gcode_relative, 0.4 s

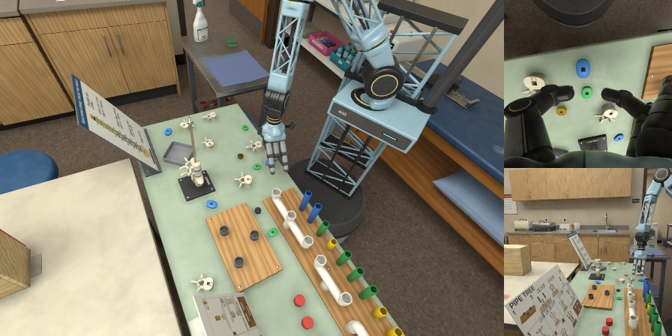R 406 -236 79, 7 9 -99, 58 80 11, 44, tips 0 -35 158, 30 125 157, 0 32 160, -30 125 157. Base. Camera 1106 129 934, -53 -34 -78, -62 78 8

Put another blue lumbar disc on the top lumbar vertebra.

G91 G1 X-11.2 Y5.7 Z-16.7 A0.3 B-0.2 C2.8 S44.2
